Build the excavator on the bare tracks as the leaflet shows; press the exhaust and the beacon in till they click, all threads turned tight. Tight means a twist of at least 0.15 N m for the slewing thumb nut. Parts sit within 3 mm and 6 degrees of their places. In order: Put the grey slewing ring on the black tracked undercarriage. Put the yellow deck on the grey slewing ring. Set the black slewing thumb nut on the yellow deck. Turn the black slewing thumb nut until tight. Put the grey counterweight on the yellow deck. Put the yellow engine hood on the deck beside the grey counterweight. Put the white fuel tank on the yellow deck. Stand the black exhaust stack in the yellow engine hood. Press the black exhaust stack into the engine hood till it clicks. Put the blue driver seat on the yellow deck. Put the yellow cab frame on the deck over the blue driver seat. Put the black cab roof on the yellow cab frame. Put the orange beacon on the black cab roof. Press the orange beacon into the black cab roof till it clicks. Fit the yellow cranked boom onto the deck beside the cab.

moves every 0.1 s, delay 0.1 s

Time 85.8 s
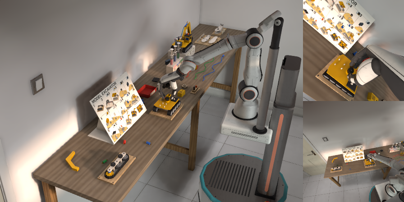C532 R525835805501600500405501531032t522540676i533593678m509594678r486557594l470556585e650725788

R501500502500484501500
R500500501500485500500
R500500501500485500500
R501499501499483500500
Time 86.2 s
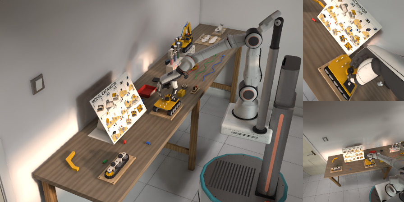C532 R525835805501600501400501508032t522540676i533593678m509594678r486557594l470556585e650725788

R501499501499482500500
R500499501499480500500
R500500501499478500500
R500499501499474500500
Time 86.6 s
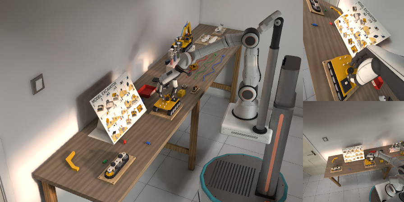C532 R525835805501600501401501483032t522540676i533593678m509594678r486557594l470556585e646725790

R501500500499471500500
R500500501499466499500
R500500501499461499500
R500500501499455499500
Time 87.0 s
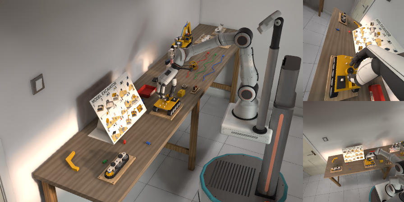C532 R524835805500600501423500436032t522540676i533593678m509594678r486557594l470556585e637727794

R500500501500449499500
R500500501500447498500
R500500500500447497500
R500503500499463497500
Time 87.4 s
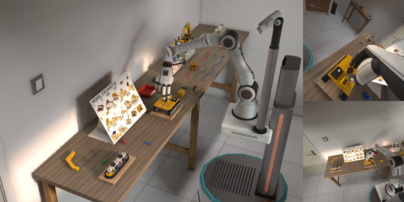C532 R524834805498600501489500401032t522540676i533593678m509594678r486557594l470556585e618734802

R501507500500486497500
R502507501500497498500
hold
hold
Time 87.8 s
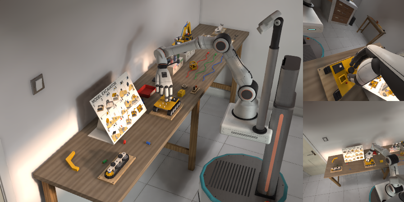C532 R524837805500600500512500401032t522540676i533593678m509594678r486557594l470556585e608739804

hold
R502498500i500499500m500499500
R503497500t500503501i500495500m500495500
hold
Rt500504500i500495500m500495500
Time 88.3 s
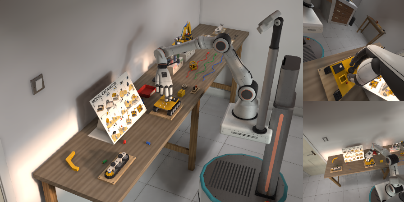C532 R524837805500600500512500401030t522541676i533591678m509592678r486557594l470556585e608739804

Rt500506500i500495500m500495500
R501499500500503500500i500495500m500495500
R502499500500521500500t500501500i500499500m500499500
R502500500500541501500t501510497i499496498m500496498r500500498l500500498
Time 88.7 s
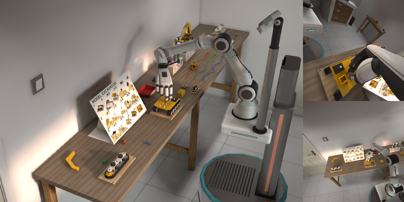C532 R524836805500600500511500401021t522544677i533586679m509587678r486557594l470556585e609739804

R502500500500551501500t502519494i498492497m500492496r500500496l501500496
R502499501500551502500t503525491i498488496m499489495r500500496
R502499501501549502500t506524492r500500496l501501496
R501499501501546502500t510525492i498489496m499486494r500500496l501501496
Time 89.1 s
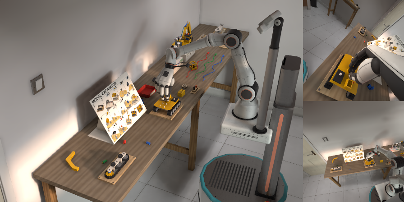C532 R525837805502600499446500416017t516547676i533583678m509587678r486557590l470556581e625730799

R500498501501540502500t513524493r500501496
R500499502502535502500i498491497r500501496l500501497
R501499502502530502500t513524492m499484494r500501496l500501497
R501499501501526502500
